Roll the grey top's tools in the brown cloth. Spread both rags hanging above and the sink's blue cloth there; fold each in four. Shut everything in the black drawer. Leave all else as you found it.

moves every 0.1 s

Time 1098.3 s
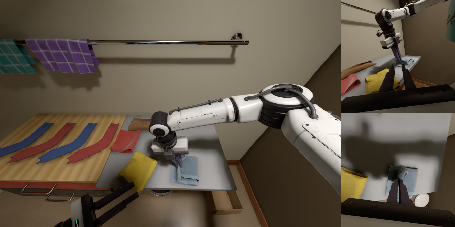C542 R511627307525597497596475487005e564539302 L470615281581511558558500419026e366552238 E500542

R496502500501500510529e518498499
R495502500500500508500
R496500501500500508500
R496501500500500506500
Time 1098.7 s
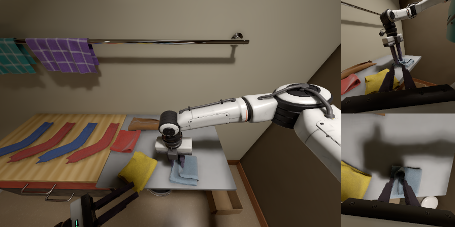C542 R509627307512599498598488487034e572538301 L470615281581511558558500419026e366551237 E500542

R495501501501501504500
R494501501501500503500
R494500501500500503500
R492500501500500503500
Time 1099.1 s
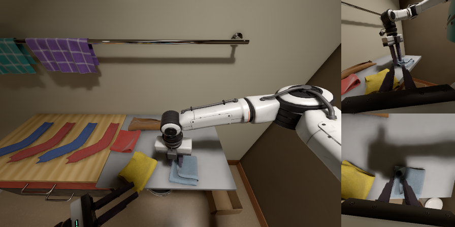C542 R506627308507600499599493486034e573539301 L470615281581511558558500419026e366551237 E500542

R490500501500500503500
R488500501500500503500
R487499501501500502500
R487499502501500502500
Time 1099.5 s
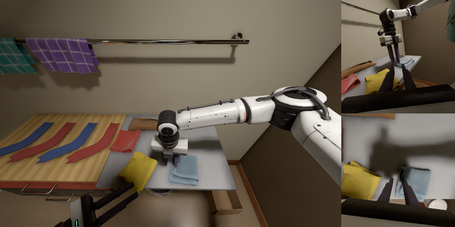C542 R501627308504600500599496486034e571540301 L470615281581511558558500419026e366551237 E500542

R486500502500500502500
R486500502500500502500
R486498502501500502500
R490490501
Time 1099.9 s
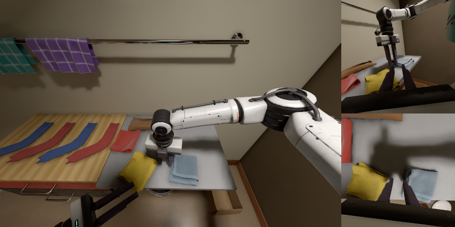C542 R495626309501600500599499486034e567541301 L470615281581511558558500419026e366551237 E500542

R494482501500500501500
R495479501
R496481501e498487501
R497488500
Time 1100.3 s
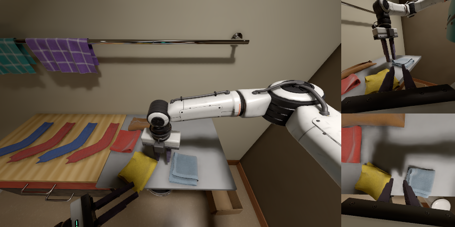C542 R493618309500600500599500486034e567536302 L470615281581511558558500419026e366552237 E500542

R499496500
hold
hold
E502501
E517505
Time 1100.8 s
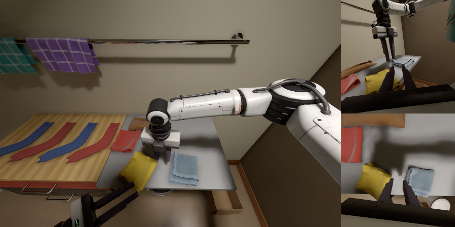C542 R493617309500600500599500486034e567535301 L471615281581511557557500418026e366551238 E500542

E546512
E580521
E609528
E626532
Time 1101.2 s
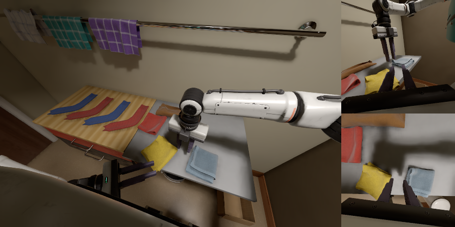C547 R522616308500600500588500452034e588533275 L490613289596511525526500403026e377550285 E521547

E627533
E612529
E583522
E548513
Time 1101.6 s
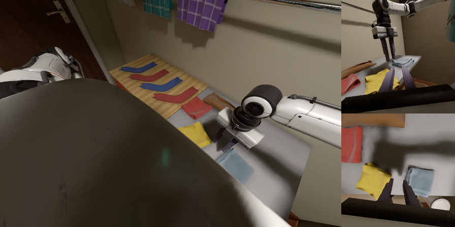C554 R554613293500600500557500418034e598531234 L518611290597511480480500402026e415547337 E547554

hold
hold
hold
hold
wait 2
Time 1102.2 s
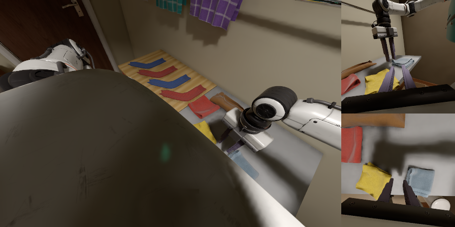C555 R557613291500600500553500415034e598531230 L521611289596511475475500403026e420547341 E550555

R504495496500498500500 L495502504502498501500
R508489491500495499500 L489504509504495502500
R512484487501492499500 L484506513505492503500
R515481484501490499500 L480507515506490504503
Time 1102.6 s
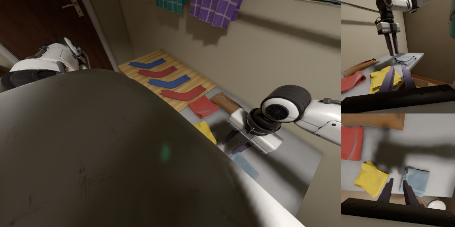C555 R560609287501600501559500420034e601528225 L516612293597515483482504402026e417545340 E550555

R517477482500488499500 L477508518507489505500
R519475480500487499500 L474509521508488505505
R519475479500487499500 L473510521508488505500
R519475479500487498500 L473510521508488505506
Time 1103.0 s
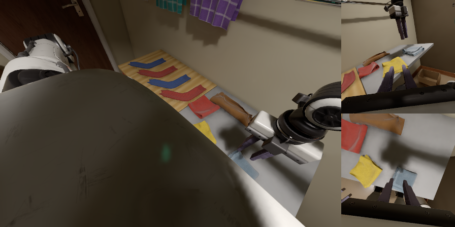C555 R567600279502600502572500431034e607523214 L507615300598522500497514401029e412541337 E550555

R520476480500487498500 L473510522508488505500
R520478481500487498500e507487473 L473511523508488506500
R520482482500487498500e506489473 L473512524509489508500
R520484483499487499500e505493475 L473514525509490510500
